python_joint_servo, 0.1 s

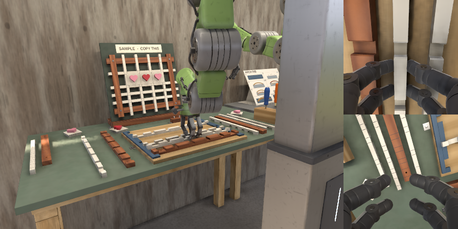R joints 15 10 81 23 118 151 29, 555 -324 1104, 0 0 -100, 29 96 0, 23, tips 18 -20 146, 18 19 147, -18 19 147, -18 -19 147. L joints -24 -14 39 77 129 141 -31, 388 46 876, -13 -1 -99, 99 -2 -13, 10, tips 19 12 145, 18 -14 146, -18 -13 146, -18 13 146. Torso joints 807. Base. Camera -398 591 1210, 85 -48 -24, -50 -87 -3
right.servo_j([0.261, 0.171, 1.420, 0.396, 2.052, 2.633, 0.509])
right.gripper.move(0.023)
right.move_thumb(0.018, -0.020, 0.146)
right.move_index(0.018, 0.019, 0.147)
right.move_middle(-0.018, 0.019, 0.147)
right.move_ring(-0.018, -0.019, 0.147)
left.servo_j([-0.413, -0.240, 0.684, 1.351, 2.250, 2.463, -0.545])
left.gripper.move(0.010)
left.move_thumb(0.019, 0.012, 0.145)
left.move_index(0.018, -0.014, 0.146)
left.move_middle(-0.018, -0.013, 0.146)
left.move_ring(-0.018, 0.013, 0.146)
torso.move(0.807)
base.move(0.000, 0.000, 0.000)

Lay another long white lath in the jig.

right.servo_j([0.260, 0.176, 1.415, 0.395, 2.053, 2.632, 0.511])
right.move_thumb(0.018, -0.020, 0.147)
left.servo_j([-0.441, -0.288, 0.634, 1.469, 2.304, 2.331, -0.436])
left.gripper.move(0.000)
left.move_thumb(0.019, -0.003, 0.138)
left.move_index(0.018, 0.010, 0.134)
left.move_middle(-0.018, 0.014, 0.133)
left.move_ring(-0.018, -0.013, 0.133)
